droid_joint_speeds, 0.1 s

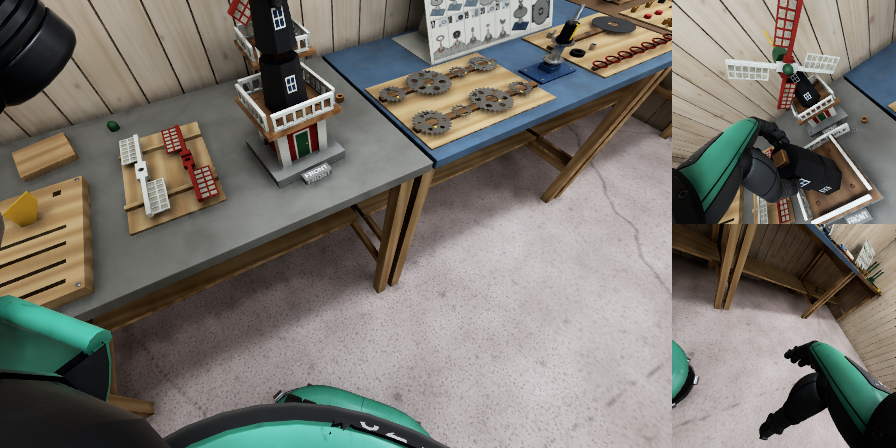R joints -54 5 40 109 78 -41 -63, 115 -449 669, 1 1 -100, 100 0 1, 96, tips 15 -12 123, 21 106 124, 4 106 125, -13 107 122, -28 104 102. L joints 102 38 -73 70 50 -103 72, 635 304 1148, 0 0 -100, -63 -77 0, 50, tips 15 -14 124, 24 -79 125, 6 -79 125, -10 -42 56, -22 -41 51. Torso joints 269. Base. Head 17 49. Camera 116 23 1313, 55 19 -81, 29 -96 -3

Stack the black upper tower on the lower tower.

[0.00, 0.00, 0.00, 0.00, 0.00, 0.00, 0.00, 0.00, 0.000, 0.000, 0.000, 0.000, 0.000, 0.000, 0.000, 0.000, 0.000, 0.000, 0.000, 0.000, 0.000, 0.000, 0.000, 0.01, -0.03, -0.04, -0.02, -0.05, -0.02, -0.03, 0.63, 0.000, 0.000, 0.000, 0.000, 0.000, 0.000, 0.000, 0.000, 0.000, 0.000, 0.000, 0.000, 0.000, 0.000, 0.000, 0.000, 0.000, 0.000, 0.00, 0.00, 0.00]
